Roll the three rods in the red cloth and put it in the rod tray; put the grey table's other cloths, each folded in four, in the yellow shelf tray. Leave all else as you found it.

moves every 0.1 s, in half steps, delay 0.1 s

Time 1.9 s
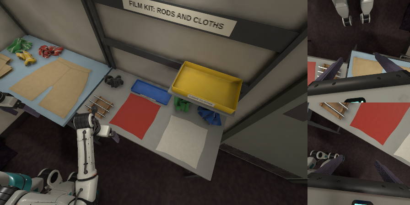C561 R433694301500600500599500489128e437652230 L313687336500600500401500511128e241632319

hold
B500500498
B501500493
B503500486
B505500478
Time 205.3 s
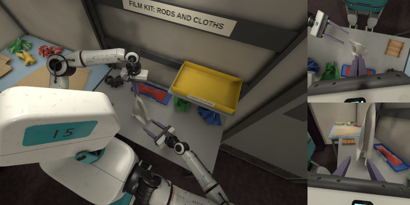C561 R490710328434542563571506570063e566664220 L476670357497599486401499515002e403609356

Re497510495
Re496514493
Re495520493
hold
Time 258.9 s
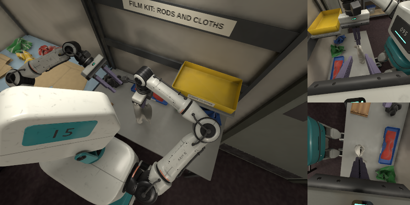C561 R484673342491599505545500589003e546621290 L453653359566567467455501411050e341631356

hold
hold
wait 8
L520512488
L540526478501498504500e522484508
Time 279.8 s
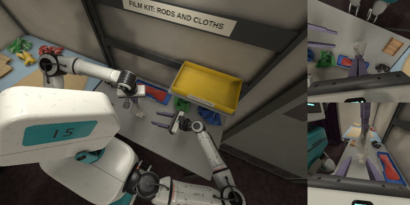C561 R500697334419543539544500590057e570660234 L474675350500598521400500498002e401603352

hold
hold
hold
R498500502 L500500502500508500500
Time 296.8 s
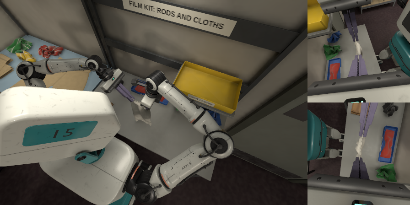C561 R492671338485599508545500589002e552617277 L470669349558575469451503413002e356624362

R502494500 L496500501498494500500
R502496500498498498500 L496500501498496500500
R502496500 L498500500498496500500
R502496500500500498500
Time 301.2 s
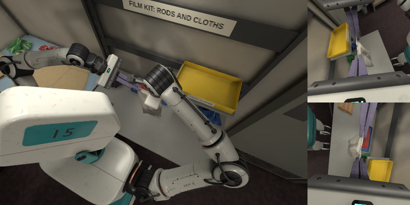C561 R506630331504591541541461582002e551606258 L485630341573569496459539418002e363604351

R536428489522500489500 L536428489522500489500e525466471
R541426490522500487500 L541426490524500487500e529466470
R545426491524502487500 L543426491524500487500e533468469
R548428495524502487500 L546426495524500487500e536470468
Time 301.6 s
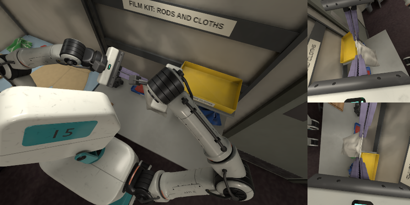C561 R515614328511583555537445575002e551604251 L493614339578562507462556426002e369596344

R550428496524500489500 L550428496524500487500e539472470
R551432500522500489500 L553432498522500489500e541476471
R551436502522500489500 L551438500520500490500e542480473
R552442504520500490500 L549442502520500488500e540484476
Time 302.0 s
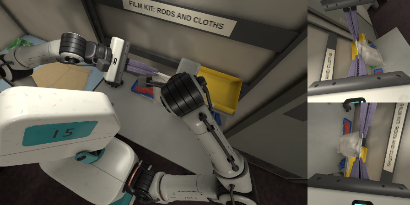C561 R526599328518571569532430564002e551605246 L504599338583554517467570437002e378590338

R552448504518500490500 L552446504518500488500e540486478
R555450507516502491500 L555452507516500491500
R558452513517502493500 L558454513515500491500
R556460517515500493500 L559458519515500493500
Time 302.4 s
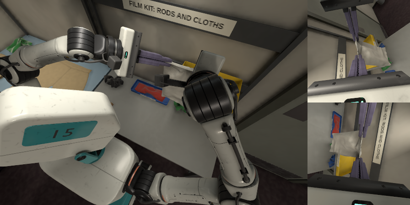C561 R538587329523560577527420554002e553606243 L516587339586545523472580447002e388587333

R555466522513500493500 L555464522513500493500
R550474525511500494500 L547474523511500494500
R542482526509500494500 L540482527509500494500
R534490528507502496500e504504501 L534490528505500495500
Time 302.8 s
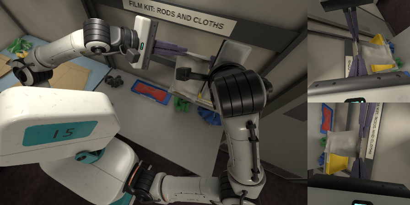C561 R549580334525552582523415547002e554608244 L527580344588539527476585454002e400588331

R528496527506502499500e502504502 L528496529503500495500
R522498526504500497500 L522498528504500497500
R520502527504500497500 L520500527504498497500
R517502525 L517502525
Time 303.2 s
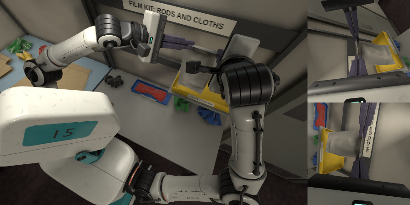C561 R555580340526549583522413544002e555609245 L533580350589537528477587457002e406590332

R515504522502500500500 L515504522502500500500
R512504520502500500500 L512504520502500500500
R510502518 L512504518
R509504515 L511504516502500500500
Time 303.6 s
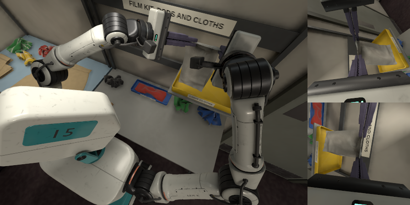C561 R558580344527547584522412542002e556610247 L536580355589536528478588458002e410592333

R509504515 L509504515
R507504515502500500500 L507504515
R504504511 L504504511
R503502505 L503502505
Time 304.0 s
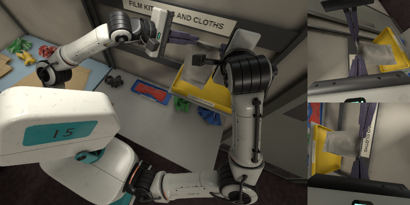C561 R560581348527547584521412542002e556610249 L538581358589536528478588458002e413594334

hold
L500500500
R500500500
hold
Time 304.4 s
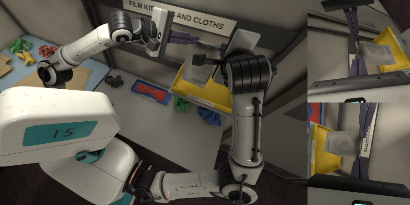C561 R560581348527546584521412542002e556611249 L539581358589536528478588458002e413594335

hold
hold
hold
hold
hold
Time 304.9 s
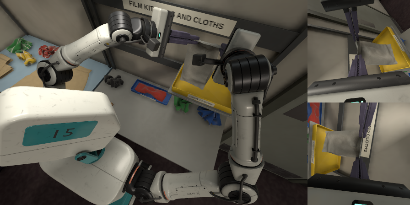C561 R560581348527546584521412542002e556611249 L539581358589536529478588458002e413594335

hold
hold
hold
hold
hold
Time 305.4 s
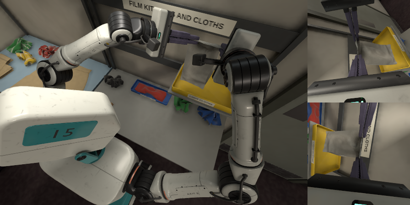C561 R560581348527546584521412542002e556611249 L539581358589535529478588458002e413594335

hold
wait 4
R500504502500498498500 L501504504500498498500
R503510505498498498500 L504508507
R504512507 L504512509500500498500
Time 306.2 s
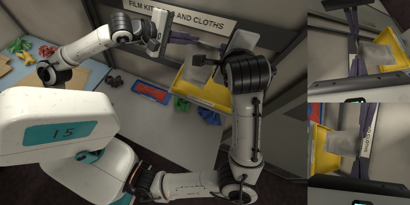C561 R560582348526547584520412542002e556611249 L539582359589535529479588458002e413594335

R502512510500500500500 L504514511
R502514508 L502514512
R504518507 L502516508
R503520505 L503520505
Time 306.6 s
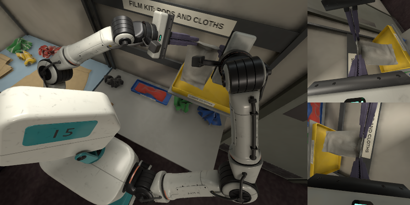C561 R561585350526547584520412543002e557612249 L540585361589534529480588458002e412595337

R503522505e508510488 L504522507
R503526504502500500500 L501526506
R500530502 L501530504
R500534502 L500534502
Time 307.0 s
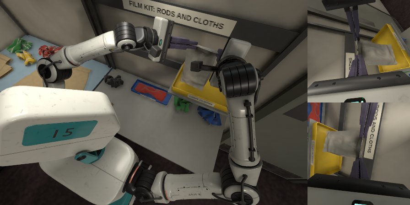C561 R561591351527546585520411542002e559615247 L540590362589534529480588458002e411596339

R503536504 L503536504
R506538509498500502500 L504536509e495500503
R509538515496500503500 L507538517498500502500
R511536522 L511534522496500503500
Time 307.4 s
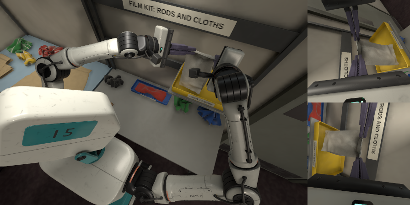C561 R562598353526547584521412542002e562619246 L541598364589534529480588458002e408596340

R514532530496500501500 L514534530495498503500
R517528535495500503500 L517528535495498505500
R518526537495500503500 L520526537497496505500
R518526537494500501500e496496521 L520528537497496505500
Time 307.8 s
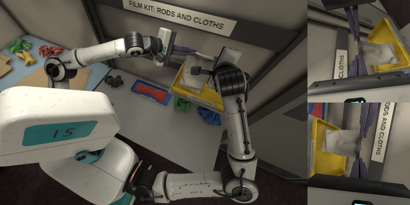C561 R566605360525551583523414546002e563621249 L544605371588538528477586454002e412600343

R519526535496500501500e498498519 L518528537497496505500
R516530531496500503500e499502516 L515530534496496503500
R514534530496500503500 L514532530496496503500
R511534526496500503500 L513534526
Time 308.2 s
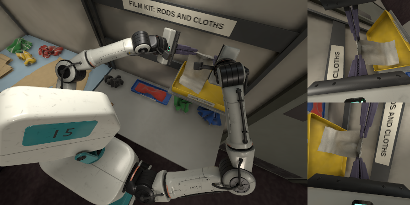C561 R569612367524554581524416549002e562621253 L548612378586542530476584451002e419605345

R513534524 L511534526496498503500
R513532522496500501500 L511532524497498505500
R510530520496500501500 L510530520499498504500
R507526517496500501500 L509528516498496502500
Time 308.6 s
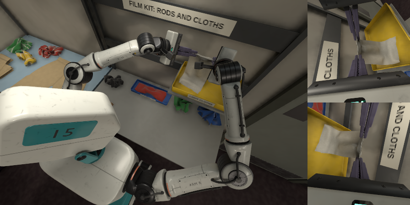C561 R572619373524557579525418551002e562623257 L551619383584545530474582449002e423610346

R507526515 L507526517496496503500
R507524513498500502500 L507524515
R507522513496500503500 L507520513498498502500
R506518511 L504518511498498502500
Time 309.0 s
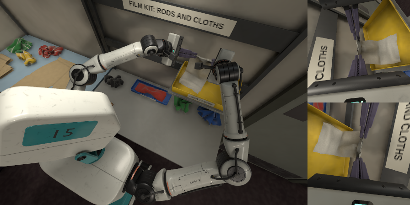C561 R574625376523559578526419553002e563624259 L552625387583547531474581447002e426613347

R504516507498500500500 L504516509498498502500
R505514507 L504516507
R505514507498500502500 L504514507498498502500
R503512505 L504512507
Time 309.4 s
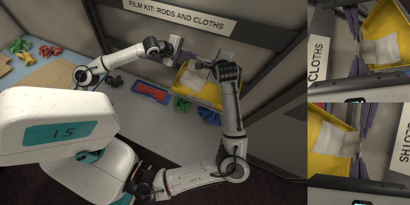C561 R575628378523560577527420554002e563625261 L553628389582548531473580446002e429615347

R501510504498500500500 L503510504
R500506502 L500506502
R500502502 L498502502498500500500
hold
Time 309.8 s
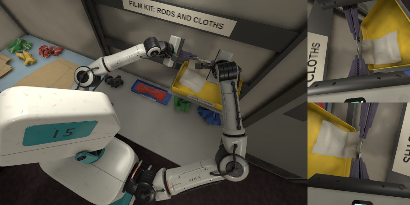C561 R575630379522561576527421555002e563626262 L554630390581549531473579446002e430617347

hold
hold
hold
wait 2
Le501508506
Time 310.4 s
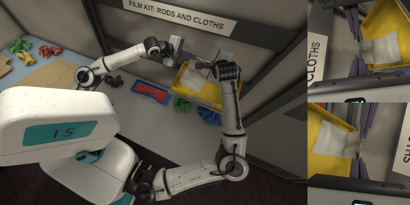C561 R575630379522561576527421555002e563626262 L554630390581550531473579445002e430617347

Le502518512
Le503522514
Le504522511
L500500500e506522511
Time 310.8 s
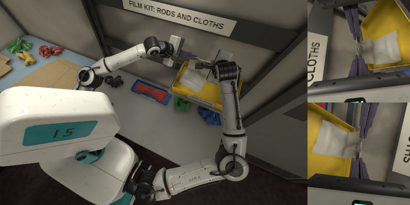C561 R575630379522561576527421555002e563626262 L554630390581550530473579445002e430620349

Le508524511
Le510522508
R500504498 L500504498
R499504494498502502500 L499506496500500502500
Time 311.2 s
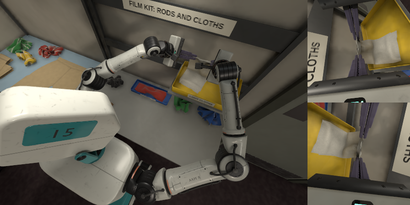C561 R575630379522561576527421555002e563626262 L554630390581550530473579445002e432625351

R496506493 L497506495499500504500
R495508493496500503500 L496508493497498505500
R496512491495500503500 L495512493497498505500
R493514487495500505500 L494516489497498505500
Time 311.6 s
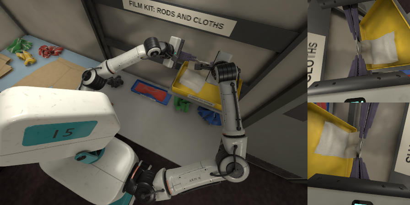C561 R574632377522563575529423556002e563626261 L553632388580552530471577444002e432625351

R491518484493500505500 L491518487495498505500
R490520482491500506500e500496492 L491520484493498507500
R488524480491500506500 L488524482492498510500
R487526476491502508500 L488526480492498512500
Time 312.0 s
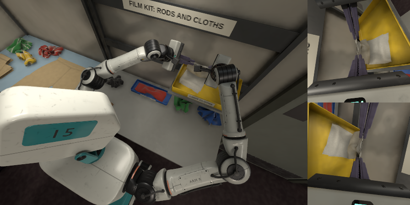C561 R572636374519567571532427560002e564626260 L551636385577557529468573440002e431625352

R486528472492502510500 L487528478493498514500
R484528473492502510500 L487530476495498513500
R484530473490502510500 L487532478495496515500
R485532474490502512500 L486532482495496515500
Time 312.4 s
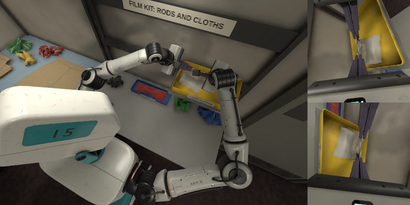C561 R569642368516573567538433564002e565628257 L549642380570565527462567436002e431625351

R487532478492502512500 L489534484495498515500
R488532482492502510500 L489534486495498515500
R491530485491502508500 L492530489495498515500
R494526489493500507500 L493526493496498511500
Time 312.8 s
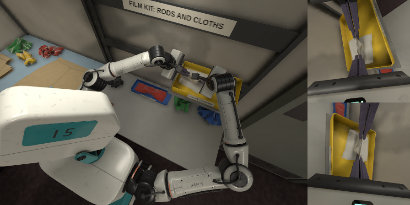C561 R566649364511578562544440567002e566630255 L546649377562574526456560433002e434625349

R496522493495500507500 L495524495496498509500
R495520495495498505500 L495522497495498507500
R497516496495498505500 L497516496497498505500
R500512498e499498496 L498512500498498502500
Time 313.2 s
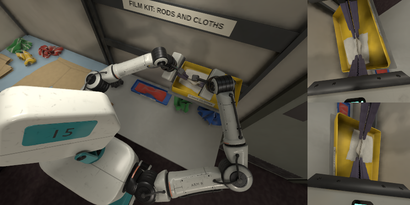C561 R565654362507581559546445570002e566632255 L545654375557578524454555430002e437626347

R500508498498500502500 L498510500498498502500
R500504498 L498508500498500502500
L498504500498500502500
R500502500
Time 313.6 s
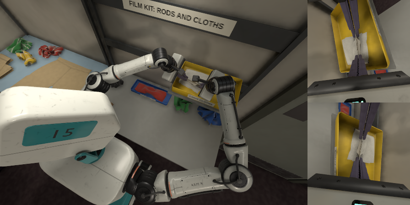C561 R565656362505581558547447571002e566631255 L545656375556579523453553429002e437627347

L500500500
hold
hold
R502498500498500502510 L500500500500500500506
R502498498496500503511 L498498500498500500511
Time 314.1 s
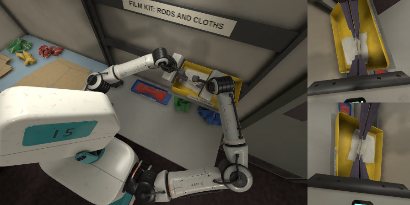C561 R565656362505581558547447571002e566631255 L545656375556580523453553429002e438627346

R500500498 L498498500
R500500498496500501518 L500500500498502500517
R500500498496500503500 L500500498
R498500498 L499500496498500498500
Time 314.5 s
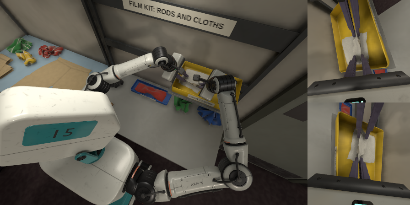C561 R565656362504583556548449572016e566631256 L545656375556580521453552429019e438627346

R495500497495498503500 L499500494498500498500
R495500493491498506500 L498502490
R494502491491498506500 L496502489496500501500
R494504489491498506500 L493502487
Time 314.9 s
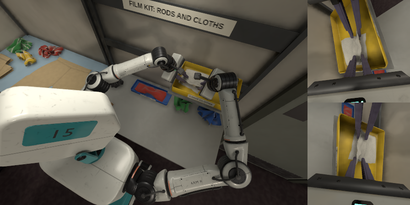C561 R564656361501585553548453574020e566630257 L545656374557580520453551428019e437627347

R492502489491500506500 L495500485496500499500
R492502489491500506500 L495500485496500499500
R494500489491500506500 L495502487496500501500
R491500487493498505500 L495500487496500501500
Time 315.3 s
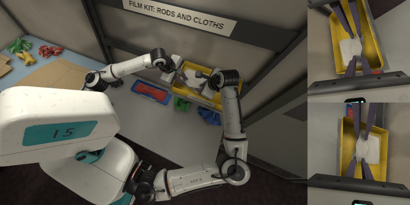C561 R563656358497588547550461577020e565629259 L543656371557580518453549427019e435627349

R491500487493500504500 L495500487496502501500
R494498489493500504500 L495500487496502501500
R494498491491500506500 L495500487496500501500
R494498491493500505500 L496498489496500499500
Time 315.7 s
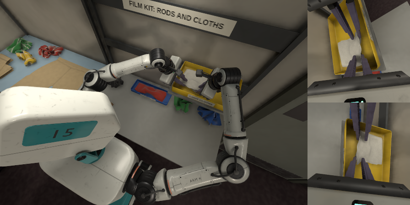C561 R561656356494591542551467580020e564628261 L542656368556581515452547426019e434626350

R495492493498498500500 L496490489500498498500
R497482495503494495500 L494482491502496498500
R499472494507494493500 L494474491503496495500
R499468494509494492500 L492470491503496495500
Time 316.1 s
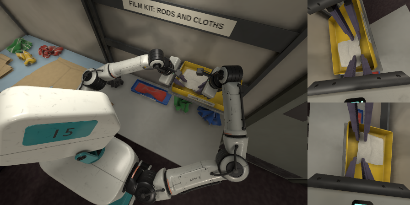C561 R560654354492591540549469581020e564628261 L541654366557581516454547425019e432625351

R499468494507496493500 L492468491503496495500
R499470494507496493500e497486486 L491470494503496495500
R499470494509496492500 L487470496503496495500
R501470494509496492500 L485470497503496495500
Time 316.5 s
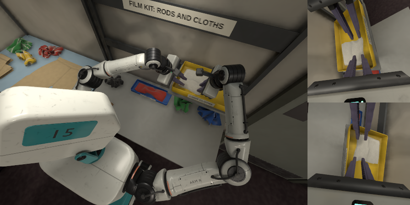C561 R560647353496589545544462581020e564625259 L540648364560578519458551424019e429621351

R503468493509496494500 L484470499503498495500
R503472493507498495500 L484472499503498495500
R503484495 L488482500
R502494498502500498500 L496494499502500500500
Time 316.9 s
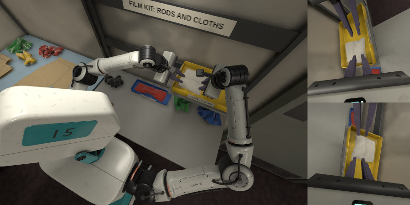C561 R560641352499587550540454579020e564624256 L536641364562575523462554425019e424618353

hold
hold
R497496495 L492498500
R494494491498498502500 L484494499498498500500
